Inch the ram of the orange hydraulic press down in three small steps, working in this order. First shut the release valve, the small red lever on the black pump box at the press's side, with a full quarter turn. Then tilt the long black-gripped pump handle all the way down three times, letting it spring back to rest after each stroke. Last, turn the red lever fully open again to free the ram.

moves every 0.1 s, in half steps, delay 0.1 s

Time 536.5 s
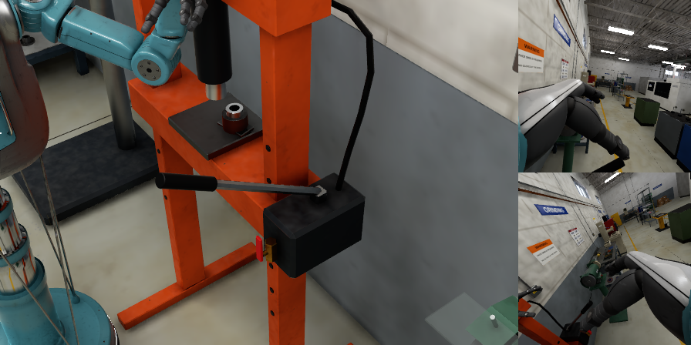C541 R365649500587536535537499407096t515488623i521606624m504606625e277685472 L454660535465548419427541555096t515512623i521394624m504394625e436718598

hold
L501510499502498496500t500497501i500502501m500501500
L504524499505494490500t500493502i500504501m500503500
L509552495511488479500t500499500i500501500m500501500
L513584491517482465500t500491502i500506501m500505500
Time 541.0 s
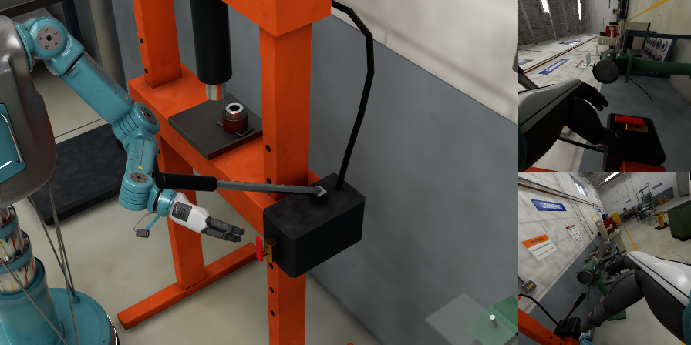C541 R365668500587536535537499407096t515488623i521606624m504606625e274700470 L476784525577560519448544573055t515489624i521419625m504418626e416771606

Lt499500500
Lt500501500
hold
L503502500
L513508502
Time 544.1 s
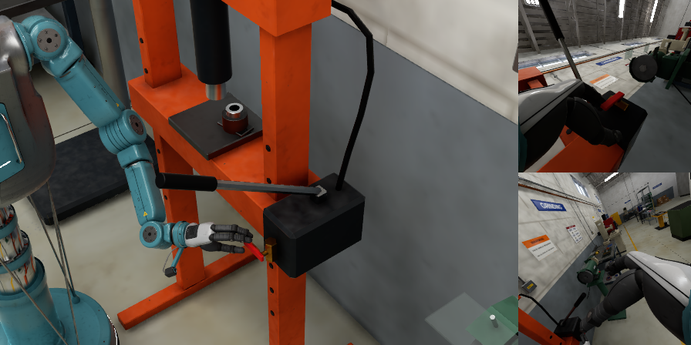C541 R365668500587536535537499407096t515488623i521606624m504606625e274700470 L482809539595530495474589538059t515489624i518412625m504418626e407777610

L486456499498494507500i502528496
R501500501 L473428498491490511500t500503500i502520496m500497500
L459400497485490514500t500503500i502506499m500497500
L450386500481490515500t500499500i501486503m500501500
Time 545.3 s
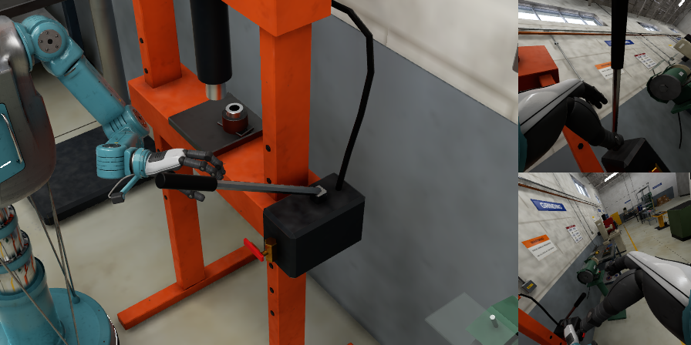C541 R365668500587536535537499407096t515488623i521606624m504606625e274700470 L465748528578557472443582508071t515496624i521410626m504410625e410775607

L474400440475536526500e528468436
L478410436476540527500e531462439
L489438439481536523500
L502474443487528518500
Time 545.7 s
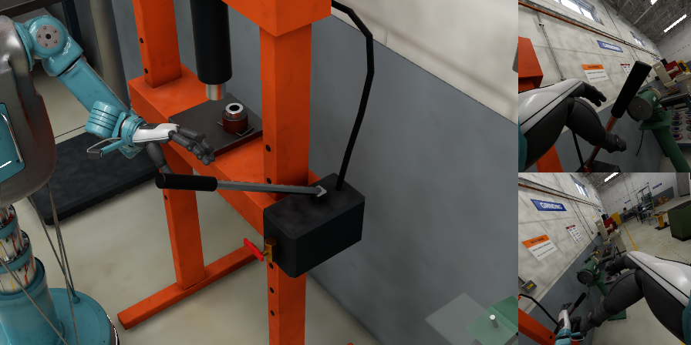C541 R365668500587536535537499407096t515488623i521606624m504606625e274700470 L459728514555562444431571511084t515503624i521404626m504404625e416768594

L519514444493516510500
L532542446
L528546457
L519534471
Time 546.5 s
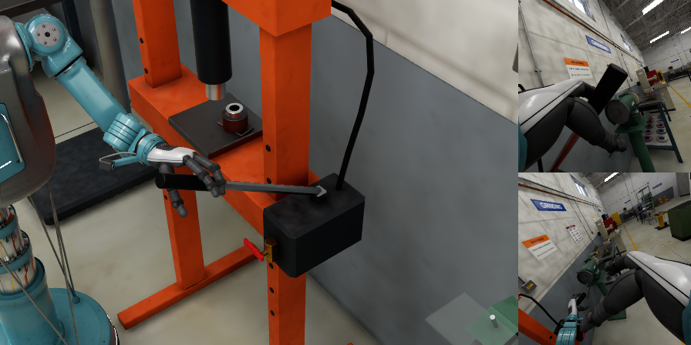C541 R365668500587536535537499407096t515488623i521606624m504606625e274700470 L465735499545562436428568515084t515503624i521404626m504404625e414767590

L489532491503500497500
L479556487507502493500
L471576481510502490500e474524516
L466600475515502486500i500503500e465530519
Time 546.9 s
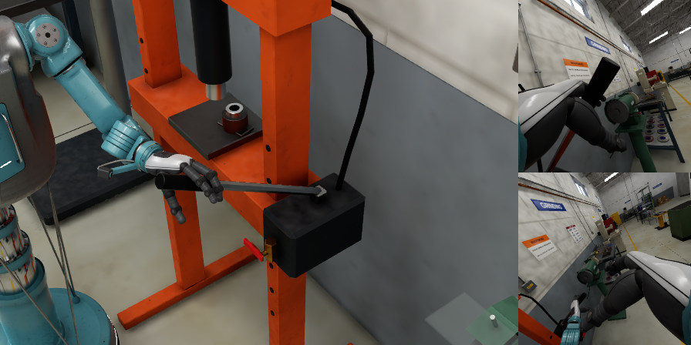C541 R365668500587536535537499407096t515488623i521606624m504606625e274700470 L462742497547563438430570518086t515503624i521401625m504404625e411771592

L468610478516500482500e463532518
L474616481518500484500i500504501
L478618485518500484500i499505501
L485622490519502482500
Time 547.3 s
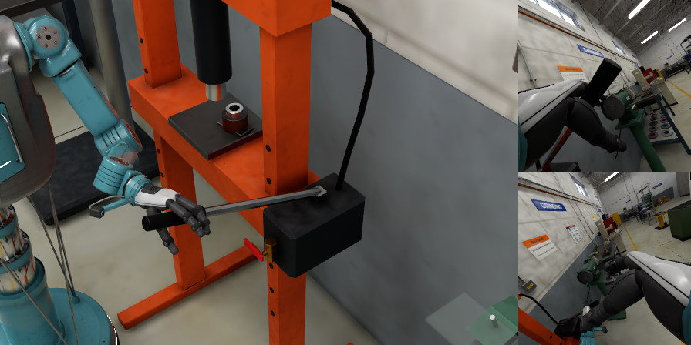C541 R365668500587536535537499407096t515488623i521606624m504606625e274700470 L456761493554563445439575526086t515503624i521401624m504404625e403777595

L490626493519502482500i499507502
L497626500518500484500e477512510
L503626503518500484500i500507502e486508505
L510622507518500484500e490504501
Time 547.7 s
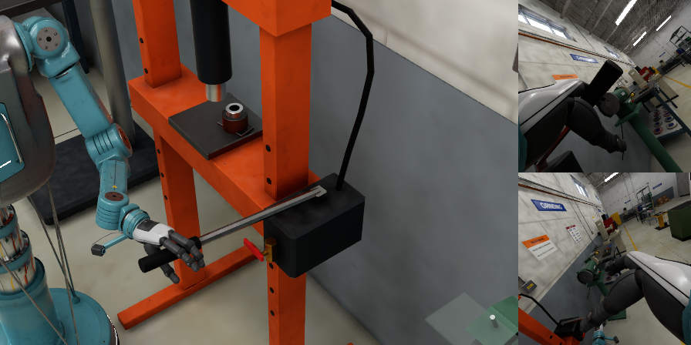C541 R365668500587536535537499407096t515488623i521606624m504606625e274700470 L454783492562562452449578536085t515503624i521402625m504404625e399779596

L514616512518498484500i500507502e496502496
L515594513513498488500i500507502e500498494
L514568512509500495500i500508501
L508530506503500500500
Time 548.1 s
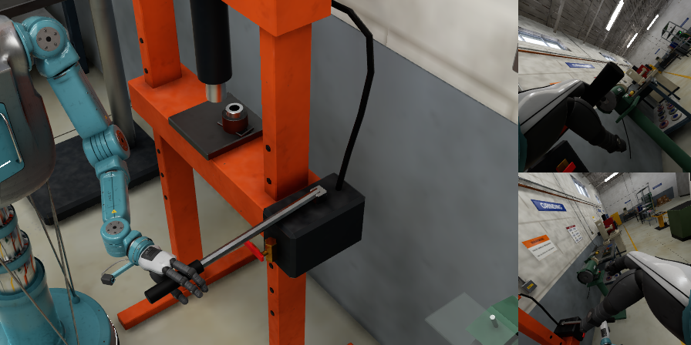C541 R365668500587536535537499407096t515488623i521606624m504606625e274700470 L456800494568560458457580543085t515503624i521402626m504404625e398779595

L504502504498500504500i499508501
L500468500494500508500
L497436497490500512500i499505501
L499418499485498516500
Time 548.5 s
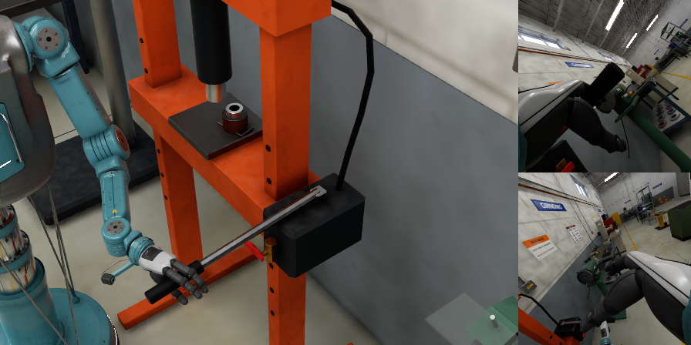C541 R365668500587536535537499407096t515488623i521606624m504606625e274700470 L455794493566561456454579541083t515503624i521406626m504404625e398779596

L501412501484498518500i500504501
L506410503485500516500i500503501e518492499
L511408506484500515500e527488497
L517406509482498516500e529484493
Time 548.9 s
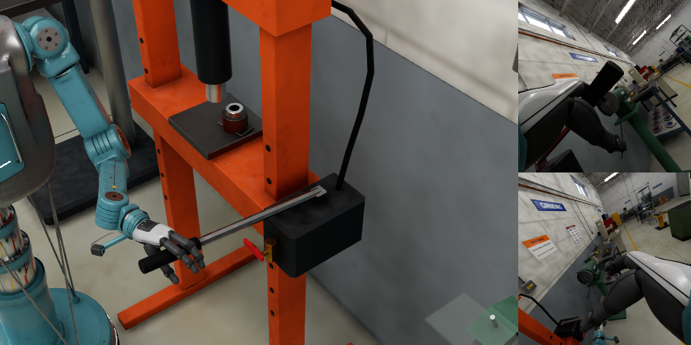C541 R365668500587536535537499407096t515488623i521606624m504606625e274700470 L455773492558564449444576531083t515503624i521405626m504404625e401778595

L519406512484498518500i500503501
L523408516484500518500
L529408519482500516500i500502500
L533412521484498515500
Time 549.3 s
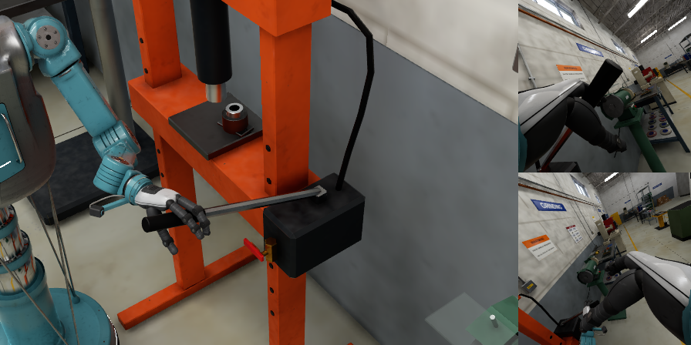C541 R365668500587536535537499407096t515488623i521606624m504606625e274700470 L459751495549564441434571522083t515503624i521405626m504404625e408773592

L533420521485498514500e533472488
L528440518488498511500i499501500e527478494
L517464512493498507500i499500500
L503494503497500500500i500499500
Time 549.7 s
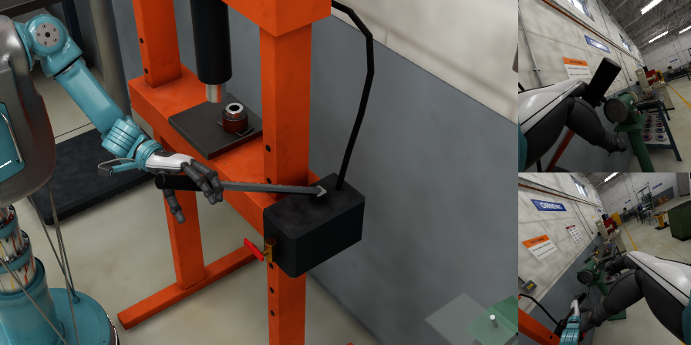C541 R365668500587536535537499407096t515488623i521606624m504606625e274700470 L464737499544563436427566515083t515503624i521407626m504404625e413768590

L490520493502500496500i500498500
L478552485507500490500i501498500
L470576479513500485500
L464600476518502484500
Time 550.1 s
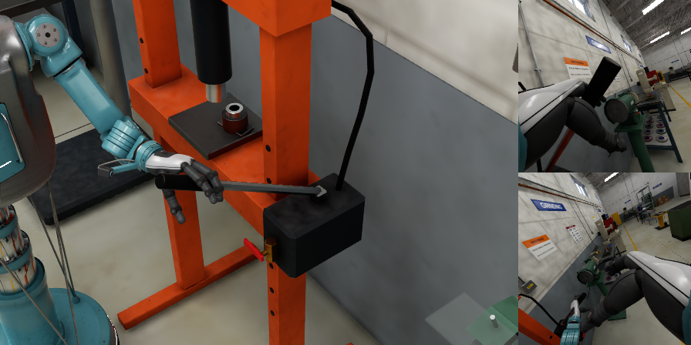C541 R365668500587536535537499407096t515488623i521606624m504606625e274700470 L462742497547562438430569517085t515503624i521402625m504404625e409772591

L467610476518502484500e467528523
L472614479519502482500
L478618485518502481500i500504501
L483622488519500482500i500505501
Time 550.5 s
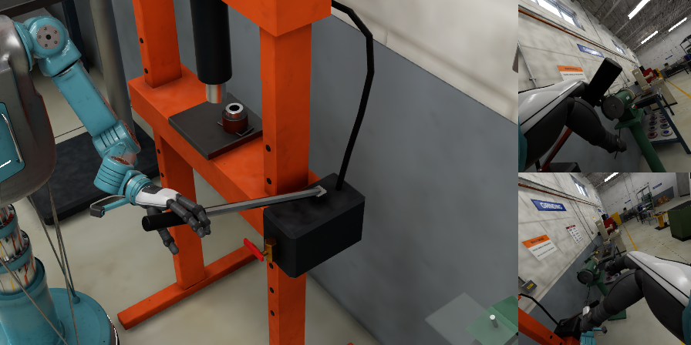C541 R365668500587536535537499407096t515488623i521606624m504606625e274700470 L457761494554563445439575526086t515503624i521401625m504404625e403777595

L488624492519500482500i499506501e470518512
L496624498519500482500i499506501e480514511
L501626501518500484500i500506501e483510505
L508624506518500484500i500506501e487506501
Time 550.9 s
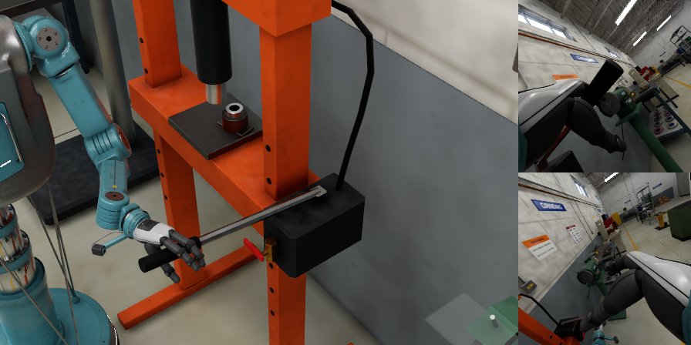C541 R365668500587536535537499407096t515488623i521606624m504606625e274700470 L455783493562562452449579536085t515503624i521402625m504404625e398779596

L512618510518500484500i500506501e496500496
L514596512515500489500i500506502
L512568510510500493500
L510544507i500507502
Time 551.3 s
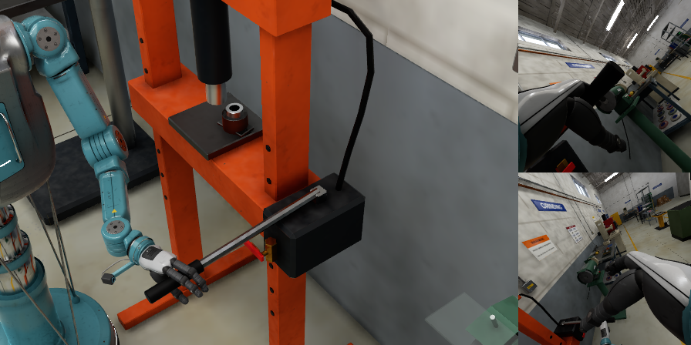C541 R365668500587536535537499407096t515488623i521606624m504606625e274700470 L456800494568560457457579543085t515503624i521402625m504404625e397779595

L508534506504498499500
Li500509502
Li500510502
L507530507
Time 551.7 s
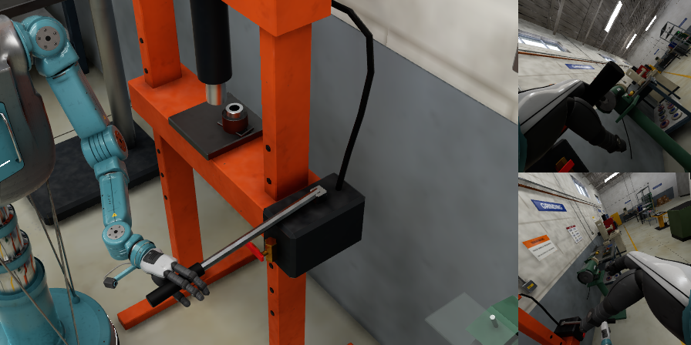C541 R364668500587536535537499407096t515488623i521606624m504606625e274700470 L456801494569559458458580543085t515503624i521401625m504404625e397779595

L505520506501500501500i500510502
L503502503498500504500i500510502
L499466499494500508500
L496434496490498512500i499507501e508500509
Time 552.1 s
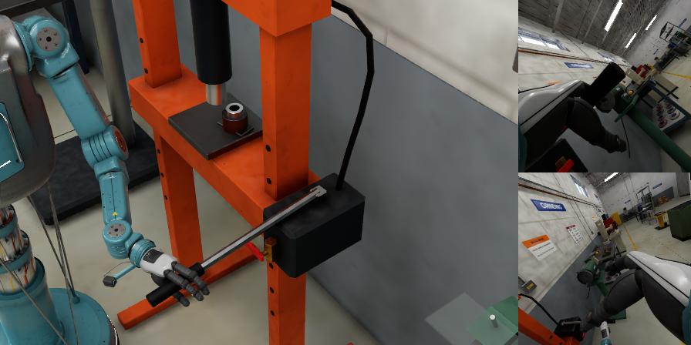C541 R365668500587536535537499407096t515488623i521606624m504606625e274700470 L456798493567561457455579542083t515503624i521406626m504404625e397780596

L497420497487498515500e515496508
L500414500484500515500i499504501e515494505
L506408503484500515500e516492499
L508406506485500516500i500502500e520488495
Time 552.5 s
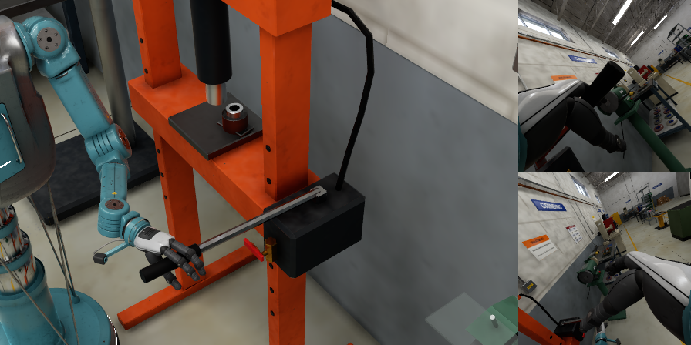C541 R365668500587536535537499407096t515488623i521606624m504606625e274700470 L455778492560563450446577533083t515503624i521407626m504404625e401778596

L514406509485498516500e524486491
L519406512482498516500i500502500e526482490
L522408515482498516500i500501500e527480488
L528408518484498515500e532476487
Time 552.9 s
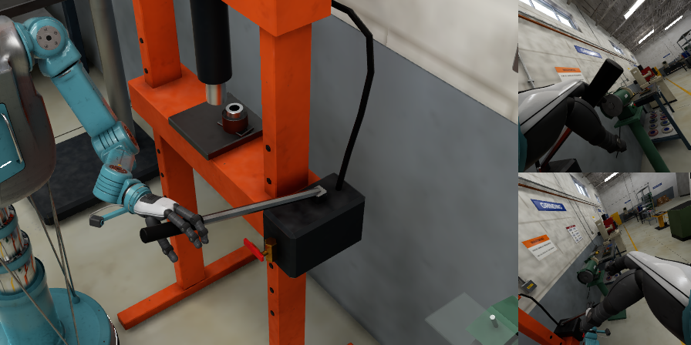C541 R365668500587536535537499407096t515488623i521606624m504606625e274700470 L457756494552564443436573524083t515503624i521407626m504404625e407774593

L532412520484500515500i501500500
L533420521484500515500
L525440518488498511500
L515464510494498505500i500500501
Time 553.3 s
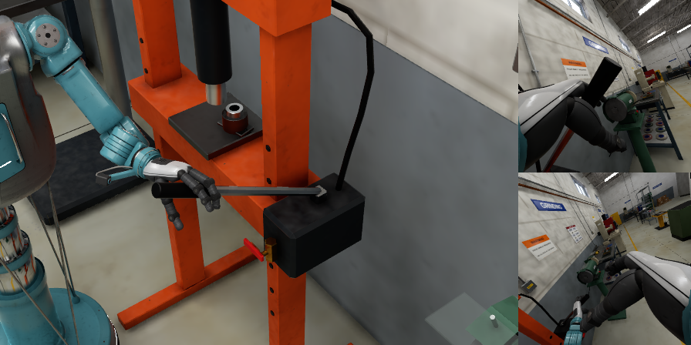C541 R365668500587536535537499407096t515488623i521606624m504606625e274700470 L464738498545563436428567515083t515503624i522406625m504404625e413769590

L504492502i500499500
L492520494503500494500i500498500
L478552485509502489500
L470576479513502485500e474526516
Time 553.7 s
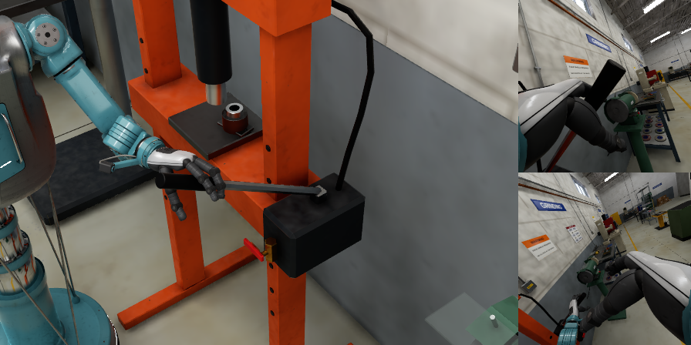C541 R365668500587536535537499407096t515488623i521606624m504606625e274700470 L464738498546562436428568515084t515503624i522403625m504404625e411770591

L464600476516502485500i499502500e465530519
L467610476518500484500e463530518
L471616481519500482500i499504501e463528518
L478620485519500482500e464526517
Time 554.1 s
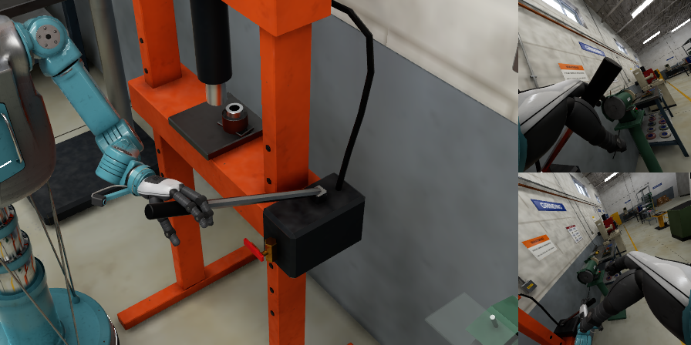C541 R365668500587536535537499407096t515488623i521606624m504606625e274700470 L457756494552563443437574524086t515503624i521401624m504404625e405775594

L483622488519502482500i500506501e465522516
L490622493518502484500e468518513
L496626498518500484500i500507502e483512511
L501628501519498482500i500506502e493506507
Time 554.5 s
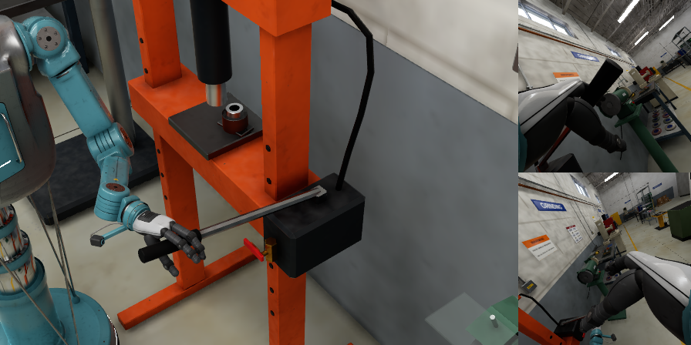C541 R365668500587536535537499407096t515488623i521606624m504606625e274700470 L455778493560563450447578533085t515503624i521402624m504404625e400779596

L508624506519500482500i500507502
L512614510516500485500
L514594512513500488500i500507501
L512566510509500492500i500508501
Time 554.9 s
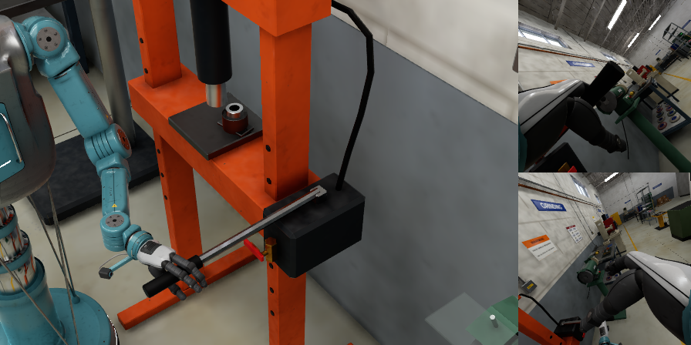C541 R365668500587536535537499407096t515488623i521606624m504606625e274700470 L456798493567560457456579542085t515503624i521402625m504404625e399779596

L508532506504500499500
L503502503498498504500
L499466499493498510500i500506502
L496436496488500514500
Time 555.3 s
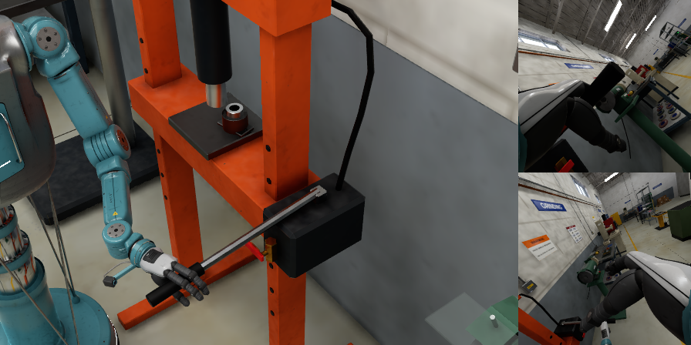C541 R365668500587536535537499407096t515488623i521606624m504606625e274700470 L456798493567560457456579542084t515503624i521405625m504404625e398779596

L497418497487500515500e508498506
L500412500485500516500i500505501e514494503
L504410502485500516500e507494496
L510408505485498516500i500504501
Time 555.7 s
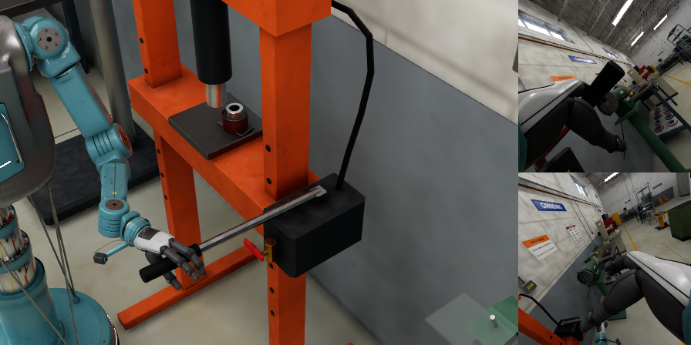C541 R365668500587536535537499407096t515488623i521606624m504606625e274700470 L455778492559563450446577534083t515503624i521406626m504404625e400778596

L514406509482498516500
L518406511482498516500i500502500
L522408515484500515500
L528408518484500515500e537476487
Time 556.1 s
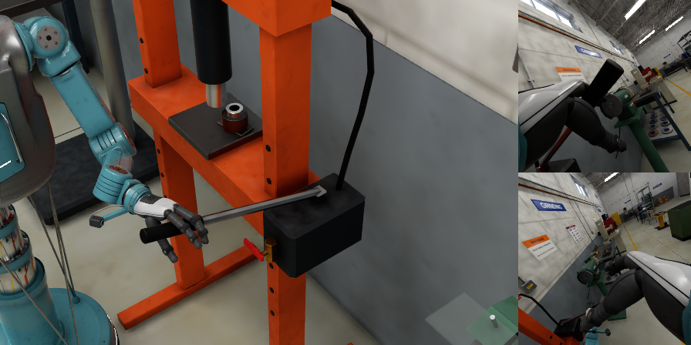C541 R365668500587536535537499407096t515488623i521606624m504606625e274700470 L457757494552564443436573524083t515503624i521406626m504404625e405775592

L530412521485498514500i499501500e540472487
L530418521487498512500
L523438516491500508500
L515462510496500504500i500501500
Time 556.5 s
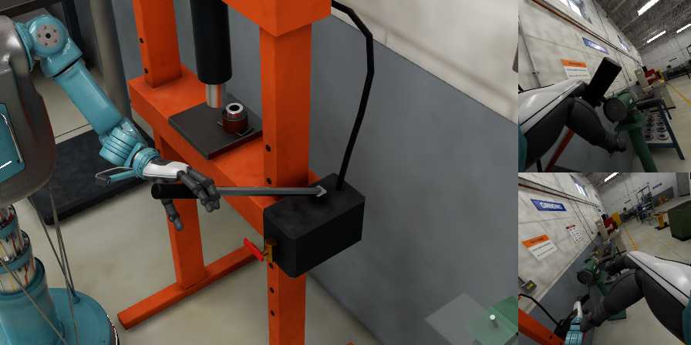C541 R365668500587536535537499407096t515488623i521606624m504606625e274700470 L464738498546563437429568516083t515503624i520406626m504404625e412769590

L507480504i501499500
Li501498500
L501498501i500498500
hold
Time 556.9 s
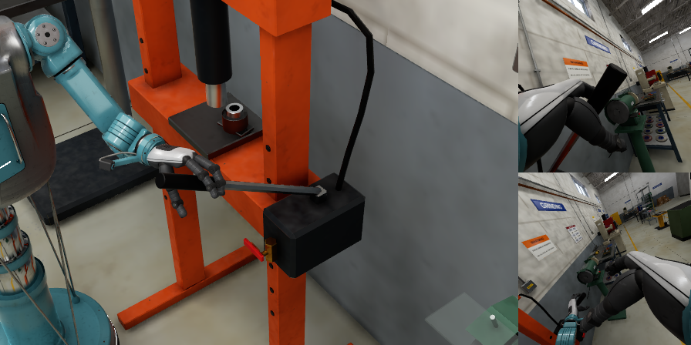C541 R365668500587536535537499407096t515488623i521606624m504606625e274700470 L465735499545563436428568516084t515503624i521405626m504404625e413768589

L500498503i500499500
L494490508
L488480519
L478466535
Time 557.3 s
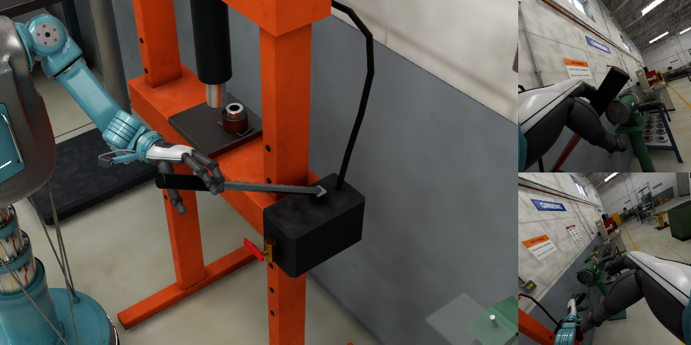C541 R365668500587536535537499407096t515488623i521606624m504606625e274700470 L463732501545563436428568516084t515503624i521404626m504404625e414768590

L469454548501498499500i500499500
L461464558509488495500t500496501i500502500m500501500
L461486564519474488500t500498500i500501500m500502500e497502503
L467528564528466483500t500497500m500501500e488514517
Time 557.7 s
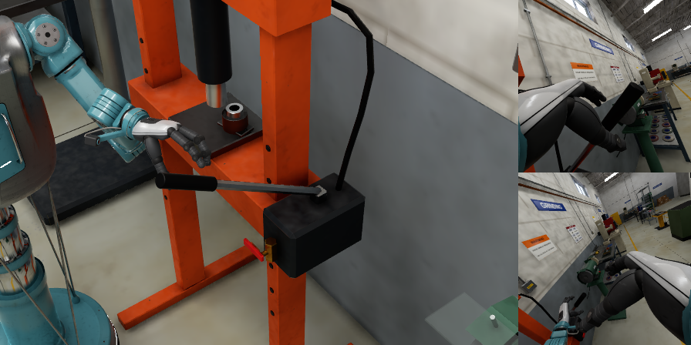C541 R365668500587536535537499407096t515488623i521606624m504606625e274700470 L456726513553564445430570513081t515501625i521405626m504404625e414768591

L477566560532462479500t500492501i500504501m500503500e479528533
L498596542535464479500t500501500i500499500m500501500e477530540
L518610522535468479500t500495500i500504500m500503500e482524539
L531616510533474480500t500503499i500499499e486518535
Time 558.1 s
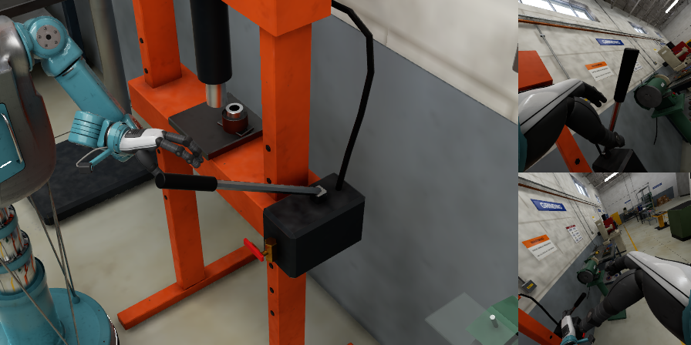C541 R365668500587536535537499407096t515488623i521606624m504606625e274700470 L456744524574563477438577514076t515498625i521406626m504406625e410774599

L535616506532480481500t500500499i500502499m500503500e489512529
L537614507529486481500t500499500e492510529
L535614508526492481500t500492501i500505501m500503500e496508528
L535614511523496481500t500499500i500502500m500501500e498504527
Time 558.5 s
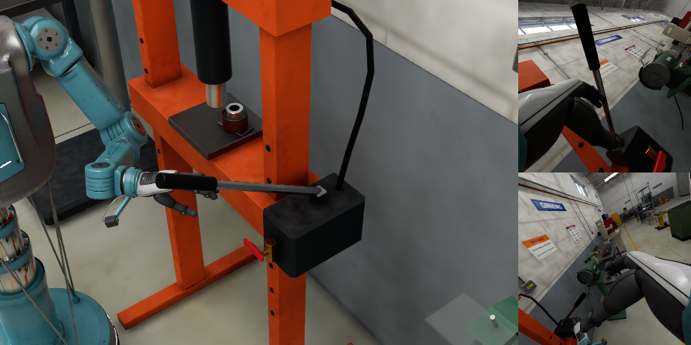C541 R365668500587536535537499407096t515488623i521606624m504606625e274700470 L464768526584554499448582524071t515495625i521409625m504409625e408776605

L536614513520502481500t500496500i500504501m500502500e501502524
L538612514518508481500t500503499i500500499m500501500e503500521
L539608516513512482500t500499500i500501500m500502500e505498512
L534590513510512485500t500503500i500499500m500499500
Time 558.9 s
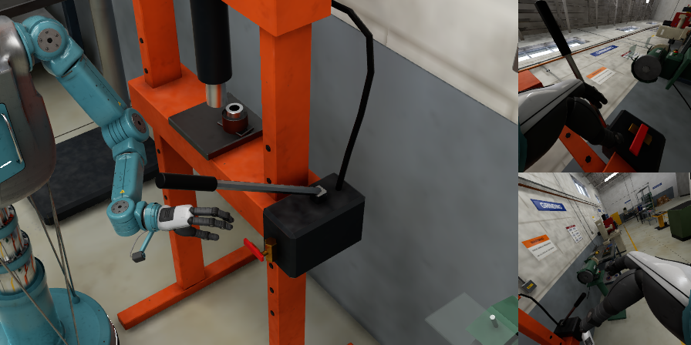C541 R365668500587536535537499407096t515488623i521606624m504606625e274700470 L472791529591541502461584537068t515494625i521411625m504411625e408776609

L526568511508512488500m500499500
L517542506504510493500m500499500
L511520503
L507506502500502500500
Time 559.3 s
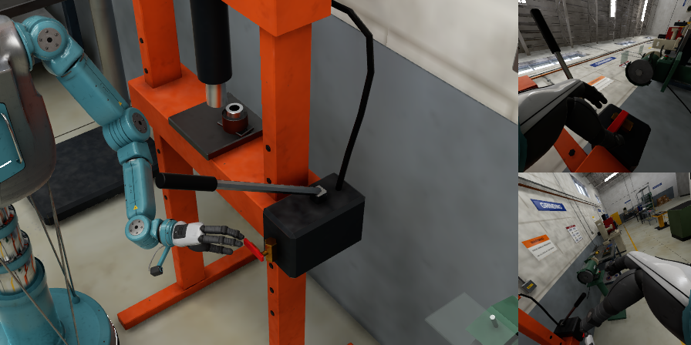C541 R365668500587536535537499407096t515488623i521606624m504606625e274700470 L477801531594535497469585543070t515496625i521411626m504410625e409776609

L503502500
hold
hold
L514500498
L528500498
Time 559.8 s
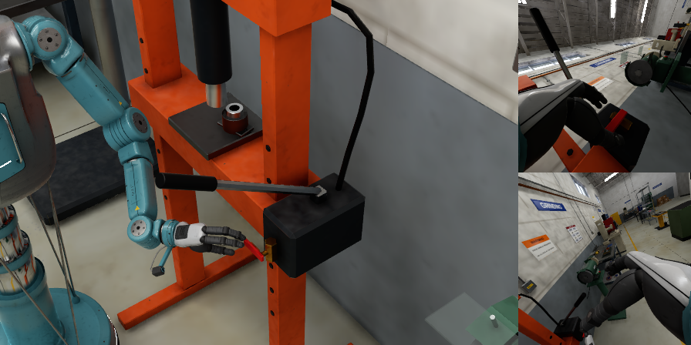C541 R365668500587536535537499407096t515488623i521606624m504606625e274700470 L477802530594535496470585543070t515496625i521411626m504410625e410775608

L544498500
L550496500
L540486499501500501500
L521476497507500504500
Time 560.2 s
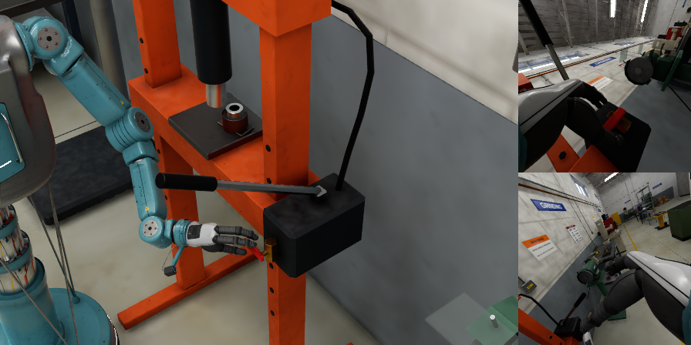C541 R365668500587536535537499407096t515488623i521606624m504606625e274700470 L486801530594535497469585543070t515496625i521411626m504410625e413773606

L512472495518500513500
L507472493530500521500
L512466486539500527500t497497500
L513460479544500530500t494493500e531474493
